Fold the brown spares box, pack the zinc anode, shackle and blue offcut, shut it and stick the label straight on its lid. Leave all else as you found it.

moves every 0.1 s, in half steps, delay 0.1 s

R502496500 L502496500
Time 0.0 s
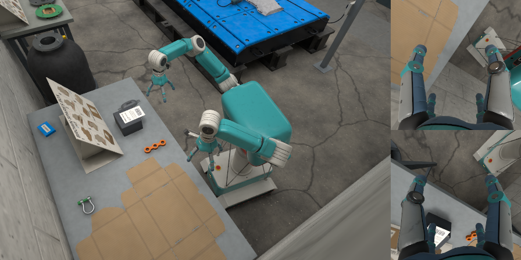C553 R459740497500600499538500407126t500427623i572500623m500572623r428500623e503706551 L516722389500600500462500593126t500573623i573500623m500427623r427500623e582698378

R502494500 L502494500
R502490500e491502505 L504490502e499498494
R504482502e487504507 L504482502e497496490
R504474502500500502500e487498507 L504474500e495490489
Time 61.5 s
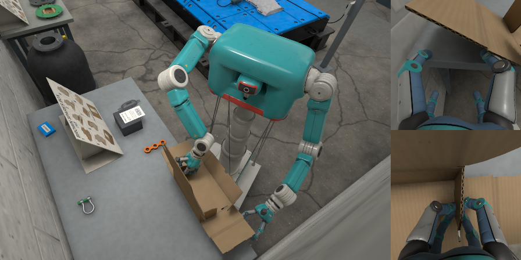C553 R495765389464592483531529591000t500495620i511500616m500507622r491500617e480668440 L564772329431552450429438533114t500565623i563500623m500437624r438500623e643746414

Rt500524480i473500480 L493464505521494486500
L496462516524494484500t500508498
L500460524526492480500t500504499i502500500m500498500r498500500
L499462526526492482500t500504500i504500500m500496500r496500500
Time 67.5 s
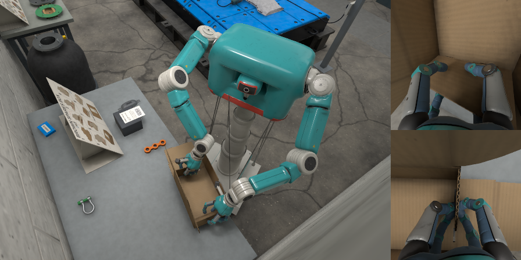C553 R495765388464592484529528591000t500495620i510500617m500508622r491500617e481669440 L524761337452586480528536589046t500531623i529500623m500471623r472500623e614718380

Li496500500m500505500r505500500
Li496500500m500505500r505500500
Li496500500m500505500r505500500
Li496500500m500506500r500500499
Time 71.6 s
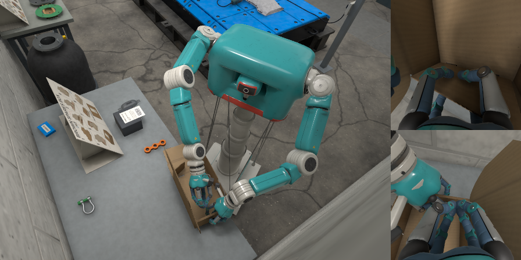C553 R514741339520561423406534502001t500493624i507500624m500508624r494500625e489666437 L525761335452586480528537589012t500514616i514500619m500488619r489500619e614718380

R501514450
R503504470
R503498490t500505497m500493496r508500495
R498496500498500502500
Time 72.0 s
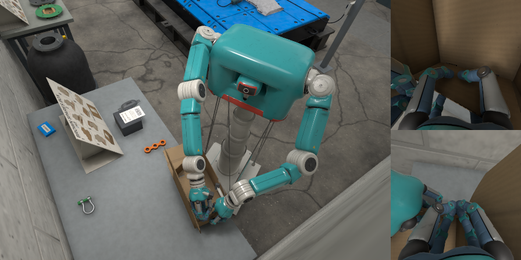C553 R514744329520561423406534502001t500493624i507500624m500508624r494500625e501679435 L525761335452586480528537589012t500514616i514500619m500488619r489500619e614718380

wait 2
Rr508500496
hold
Rt500504497 L502496502
R502494504 L504494504
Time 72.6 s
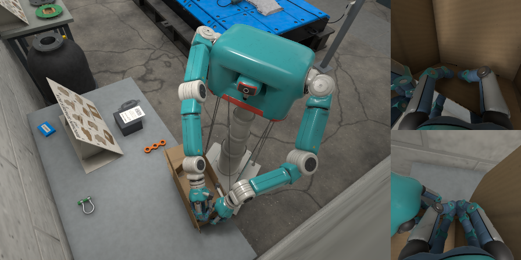C553 R514744329520560423406533502001t500493624i507500624m500508624r494500624e501679435 L525761335452586480528537589012t500514616i514500619m500488619r489500619e614718380

Ri494500496m500494496 L503494506
Rr507500496
Ri494500497 L502496502
hold
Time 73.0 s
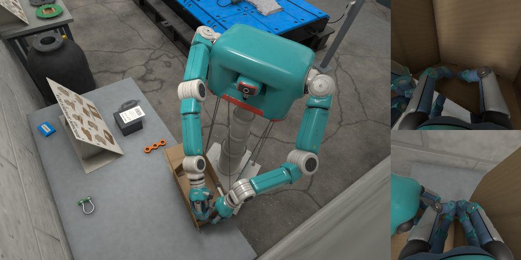C553 R514744329520560423406533502002t500492623i507500623m500508623r494500624e500678435 L525761336452586480528536589012t500514616i514500619m500488619r489500619e615718380

Rm500494497
Lt500493496i475500482m500524481r525500481
Lt500498500i482500489m500518488r518500488
Rt500504498 Lt500502501i486500492m500513492r514500492
Re489506505 Lt500506502i493500496m500507496r507500496
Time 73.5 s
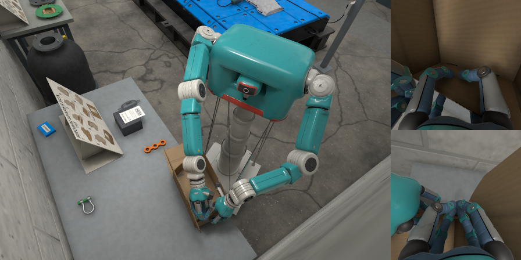C553 R514744329520560423406533502002t500492623i507500624m500508623r494500624e500678435 L525761336452586480528536589013t500514617i514500619m500488619r489500619e615718380

Lt500508503i498500499m500502499r502500499
Lt500507503i499500500m500501500r501500500
Re492506503 Lt500505502i498500499
Lt500502501i497500499m500502499r502500499
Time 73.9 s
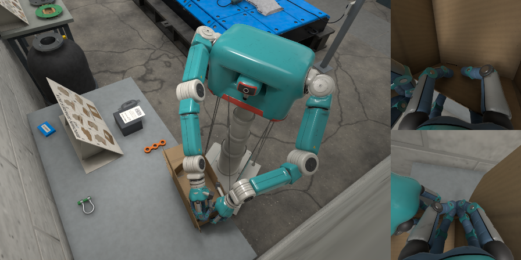C553 R514744329520560423406533502002t500492623i507500624m500508623r494500624e499679435 L525761336452586480528536589022t500522620i515500620m500487620r488500620e615718380

R502498502
hold
Rt500503498r506500497 Li497500499m500502499r502500499
Rm500495497 Li498500499
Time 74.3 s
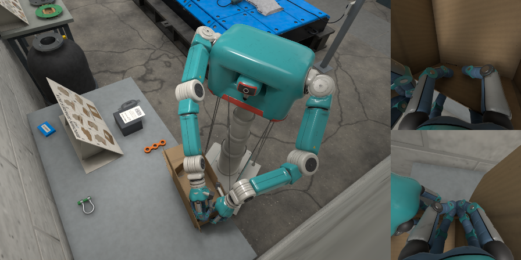C553 R514744329520560423406533502002t500492623i507500624m500508623r494500624e498680435 L525761336452586480528536589023t500524621i515500620m500487620r488500620e615718380

Lt500501500m500501499r501500499
R502498500
R508508499
R512518499
R508522501
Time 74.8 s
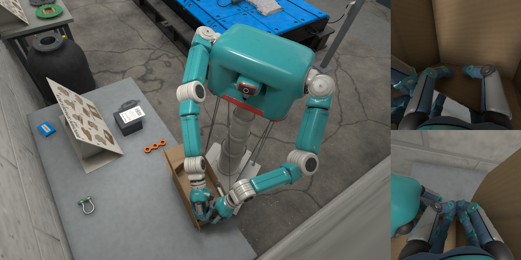C553 R515746329520560423406534502003t500492623i507500624m500508623r494500624e499682435 L525761336452586480528536589024t500525621i515500620m500487620r488500620e615718380

R504522502
R502528504
R501534506
R499532506r501500498 Lm500503499r502500499
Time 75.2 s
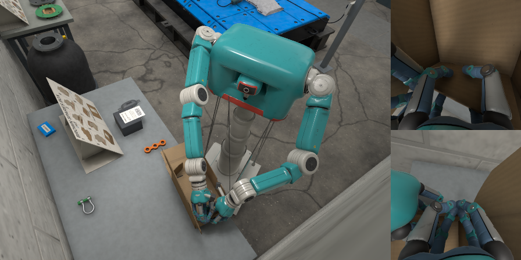C553 R516748329520560422406533502005t500491623i508500624m500509624r499500622e502688436 L526761336452585480528537589026t500525621i515500620m500485620r487500620e615718380

Rt500504497i493500496 L496498500500500498500
Rt500503497i493500496m500495497
R502530504i493500496
Rm500496497r499500500
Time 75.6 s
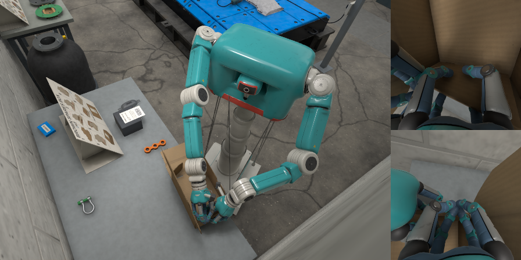C553 R515748329519560422406533502004t500491622i509500624m500508623r500500621e503688436 L526761336453586479528537589026t500525621i515500620m500485621r487500620e615718380

Ri493500496
Rm500497498
R501530506i494500496r498500500
R501534506
R501536506i494500497m500498499
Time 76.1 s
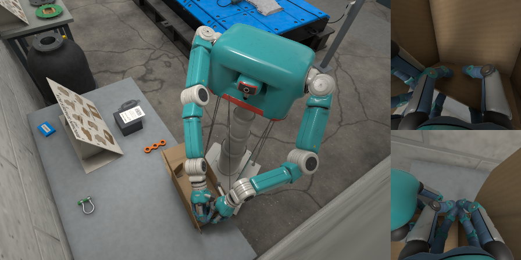C553 R515748329519560422406533502004t500490622i509500624m500508622r500500620e503689437 L526761336453586479528537589026t500525621i515500620m500485621r487500620e615718380

R501538508t500503499m500498499
Rm500499499r497500501
hold
Rt500503498
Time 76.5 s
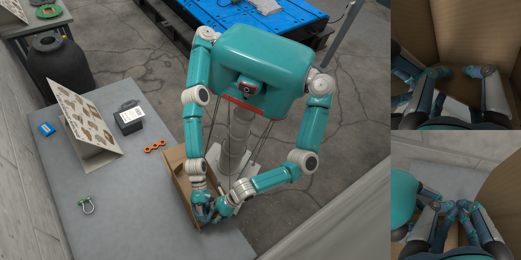C553 R515748329519559422405533502004t500490622i509500624m500508622r501500619e503690437 L526761336453586479528537589026t500525621i515500620m500485621r487500620e615718380

hold
Ri494500497r496500502
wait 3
R503536506502498496500r495500502
hold
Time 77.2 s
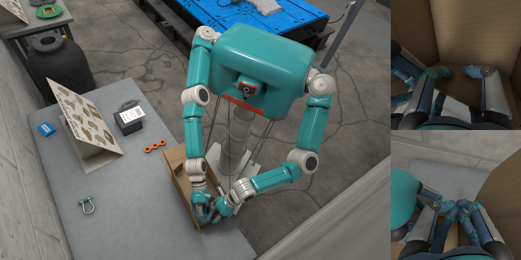C553 R515748329519559422405532502004t500490622i509500624m500508622r501500618e503690437 L526761336453586479528537589026t500525621i515500620m500485621r487500620e615718380

R501538508
R501542510i495500497r495500502
hold
R503542508
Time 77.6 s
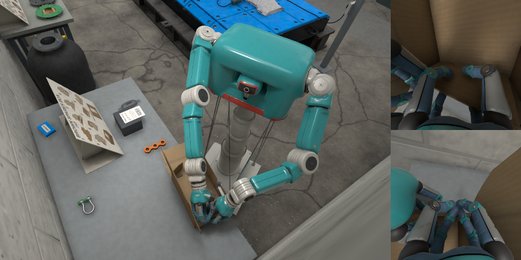C553 R515748329519559422406533501004t500490622i509500624m500508621r501500618e503690437 L526761336453586479528537589027t500525621i515500620m500485621r486500620e615718380

hold
hold
hold
R503540508r495500502
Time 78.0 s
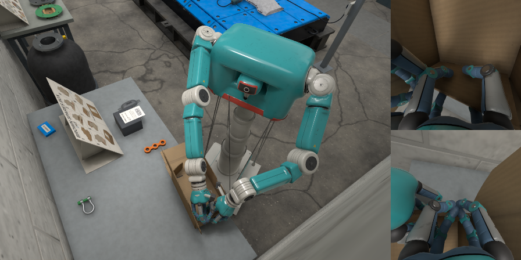C553 R515748329519559422406533501004t500490622i509500623m500508621r501500617e504691437 L526761336453586479528537589027t500525621i515500620m500485621r486500620e615718380

R504528504
R504512500
R506496497
R507484495m500499500r496500502
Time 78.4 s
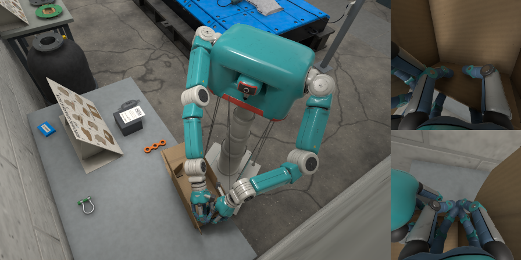C553 R515748328520560423406533502005t500490622i509500623m500509622r500500617e503690437 L525761336453586480528537589026t500525621i515500620m500485621r487500620e615718380

R508486497
R508494501m500497499 L500498504
R506500503500502500500
Rt500496501i501500501m500504502r488500505
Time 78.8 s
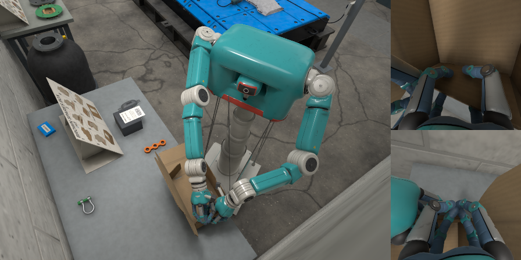C553 R516746327520560423406534501006t500490622i508500623m500510623r499500618e504688436 L525761336453586480528537589026t500525621i515500620m500486620r487500620e615718380

R504500502t500498501i499500501m500502502r490500505
Rm500501501r490500504
Ri497500500m500498500r494500502 L500498502500498500500
Rt500502500i497500500m500496500r497500502
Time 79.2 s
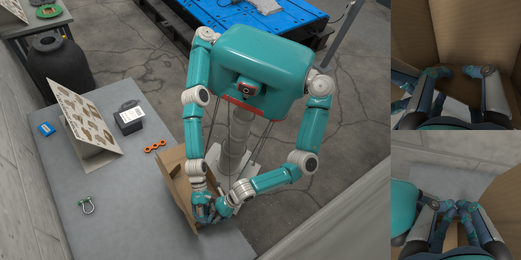C553 R516746327520560422406533502010t500488623i508500624m500512624r493500621e504688436 L525761336453586480528537589026t500525621i515500620m500486620r487500620e615718380

Rt500502500i497500499m500496499
Rt500498500m500495499r493500502
Rt500501499i495500497m500496497r497500500
Rt500505497i490500494m500491494r502500497
Rt500507496i489500493m500489493r505500497
Rt500506497i490500494m500490494
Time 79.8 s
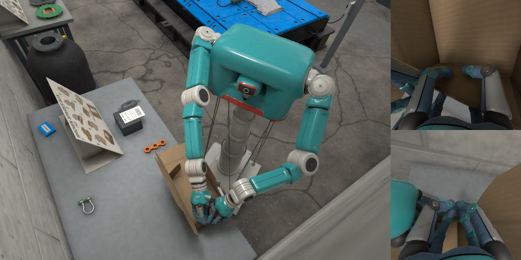C553 R516746327520560423406533502005t500490622i505500623m500508623r494500620e504688436 L525761336453586479528537589026t500525621i515500620m500486620r487500620e615718380

Rt500501500i496500498m500496498r499500501e496508502
R506504505t500501500
R505512507t500498501i501500501m500501501r494500503
R505520507t500503501i499500501m500498501r498500503
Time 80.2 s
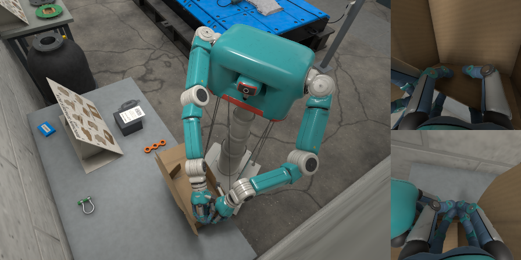C553 R516747327520560423406533502006t500490622i505500623m500509623r495500620e503689436 L525761336453586479528537588026t500525621i515500620m500486620r487500620e615718380

R505524507i499500500m500497500
R505524507t500505500m500495499r497500503
R504520504t500507499i496500498r496500504
Rt500505498i492500496m500495497r493500503
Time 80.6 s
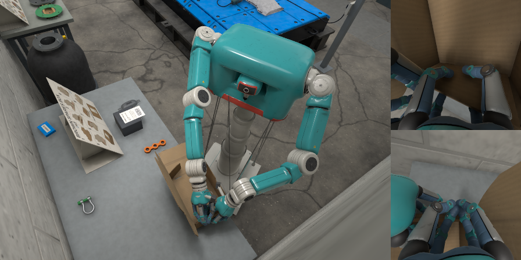C553 R516748328520560423406534502006t500490625i509500626m500510625r502500618e505692437 L525761336452585479528537588026t500525621i514500620m500485621r487500620e615718380

Rt500507496i489500495m500492495r495500502
Rm500491495r496500501 L498498500
Rt500507496
hold
Rm500491496
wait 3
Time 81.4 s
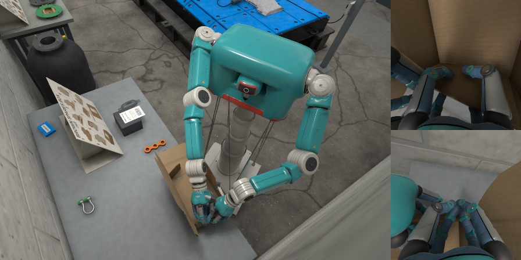C553 R516748328519560423406533502004t500491624i509500626m500509625r502500618e506692437 L525761336453586479528537589026t500525621i514500620m500485621r487500620e615718380

Rm500490495
hold
hold
hold
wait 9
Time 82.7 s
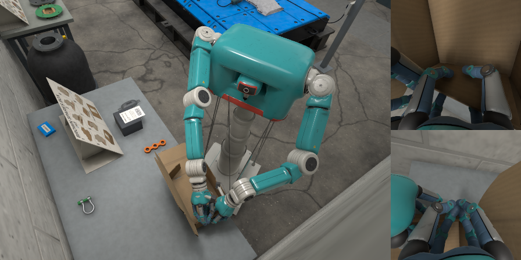C553 R516748328519560423406533502004t500491624i509500626m500509625r502500618e506692437 L525761336453586479528537589026t500525621i514500620m500485621r487500620e615718380

hold
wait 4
R503506508 Lt500497499i495500497m500507496r506500497
R503494514 Lt500487494i482500488m500520487r519500488
R502486518 Lt500477487i470500476m500531475r530500476
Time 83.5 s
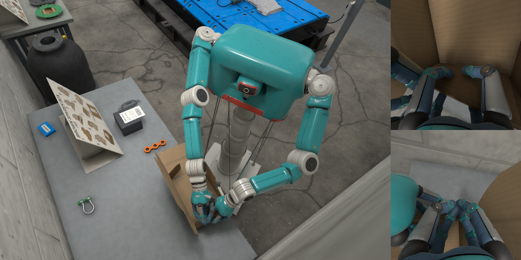C553 R516748328520560423406533502005t500491624i509500626m500509625r502500618e503690437 L525761336452586480528537589023t500523620i514500620m500487620r488500619e615718380

R504480520r496500502 L502496502t500479488i470500475m500531474r529500475
R512486523500494498500 L511496511500496500500t500484490r529500474
R520494526500486498500i490500495 L520496520502492500500
R522496526500482500500 L526498525502492498500i469500474m500531473
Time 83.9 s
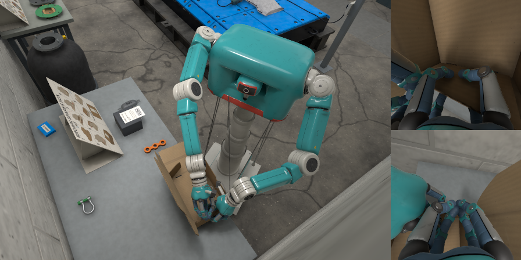C553 R517746332523560424406534499005t500491624i508500625m500509625r501500618e496679436 L526761338452585478526537589014t500515618i514500619m500488619r490500619e616719381

R522494524498484500500 L526498527500492498500
R516496520498488500500 L526500527500492500500
R511496513500492500500 L524498524502492500500
L515498515502496500500
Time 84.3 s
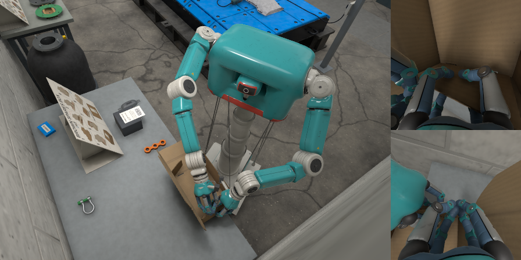C553 R521745337531560426407534488005t500491624i508500625m500509625r501500618e490678437 L532761343454585475521537590014t500516618i514500619m500488619r490500619e623723382

R502498502
hold
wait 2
Rr497500503
hold
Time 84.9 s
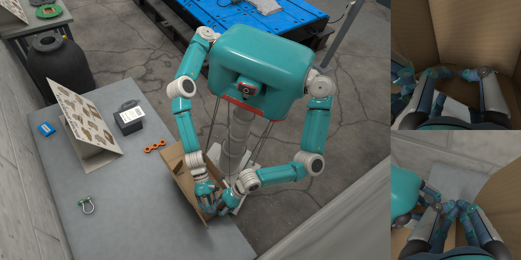C553 R522745337532560426407534488005t500491624i508500625m500509625r501500618e489678437 L533761344454585475520537591014t500516618i514500619m500488619r490500619e625724383

R502498502
Rr497500502
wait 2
R503502490
R504508484500502500500
R503516492
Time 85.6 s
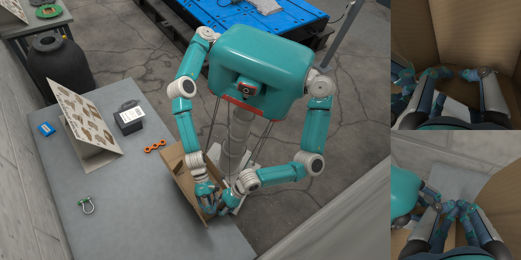C553 R522746336532560426407534488005t500491624i508500625m500509625r501500618e490680437 L533761344454585475520537591014t500516618i514500619m500488619r490500619e625724383

R500518500
R500520504
R500526504m500490495
R500526504
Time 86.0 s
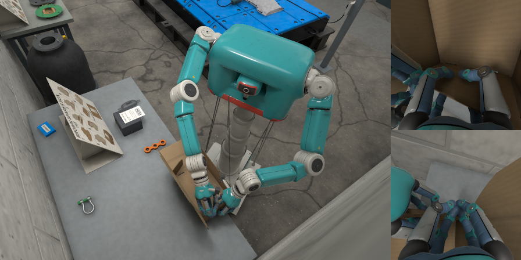C553 R522748335531559426407534488004t500491624i508500625m500508625r501500618e492684437 L533761344454585475520537591014t500516618i513500619m500488619r490500619e625724383

R499526506
hold
hold
R499534506 Lt500489493i474500480m500526479r525500480
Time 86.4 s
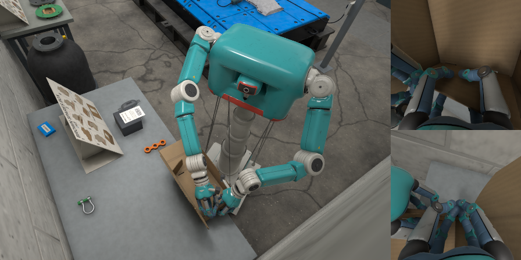C553 R522748335530559425406533488003t500491624i508500626m500508625r501500618e492685437 L533761344454585475520537591014t500516618i514500619m500488619r490500619e624724383

R499542508 Lt500492495i477500484m500523483r521500484
R499544510 Lt500494497i480500487m500520486r519500487
Lt500496498i482500489m500518488r516500489
Lt500496498i483500490m500517489r515500490
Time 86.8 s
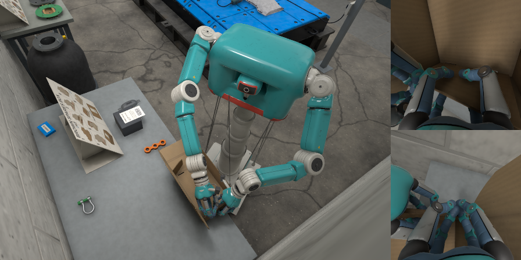C553 R522749335530559425406533488003t500491624i509500626m500507624r502500617e493685438 L533761344455585475520537591015t500517618i514500620m500488619r490500619e624724383

Lt500496498i484500490m500515490r514500491
Lt500497498i485500491m500514491r513500492
L500496500i486500491r512500492
Lt500499499i489500493m500511493r510500494
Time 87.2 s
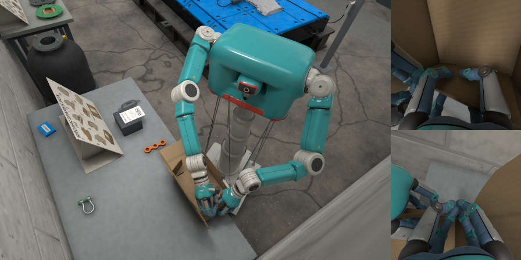C553 R522749335530559425406533488003t500491624i509500626m500507624r502500617e493685438 L533761344454585475520537591016t500518619i514500620m500488620r490500619e624724383

Lt500501501i492500496m500508496r506500497
Lt500503501i495500497m500505497r504500498
L500498500t500504501i497500498m500503498r502500499
Ri489500494 Li498500499m500502499r501500499
Lt500504502
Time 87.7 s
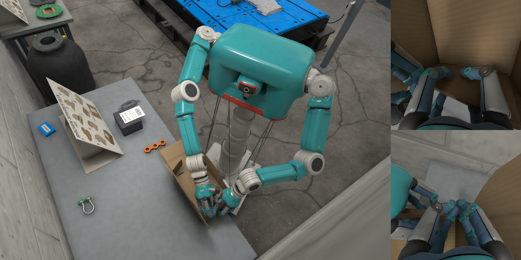C553 R522749335530559425406533488003t500491624i509500626m500507624r502500617e493685438 L533761344455586475520537591020t500520620i515500620m500487620r490500619e624724383

Rm500492496 Li498500499m500502499r500500499
Lt500503501i499500499m500502499r500500499
Lm500501499r499500500
hold
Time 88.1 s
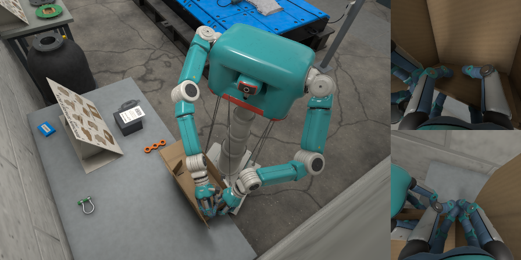C553 R522749335530558425406533488003t500491624i509500625m500507624r502500617e493685438 L533761345454586475520537591025t500525621i515500620m500486620r488500619e625724383

L496500496t500498500i496500499m500504499r503500500
Lr503500500
R497502494500500500500 L499502494
Rm500493496 Li497500499
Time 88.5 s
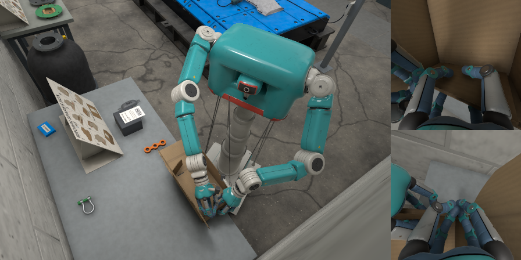C553 R522749335530559425406533488003t500491624i509500625m500507624r502500617e492685438 L533761345454585475520537591024t500523621i515500621m500486621r488500620e625724383

L498502496
Rm500491495
hold
R504506502
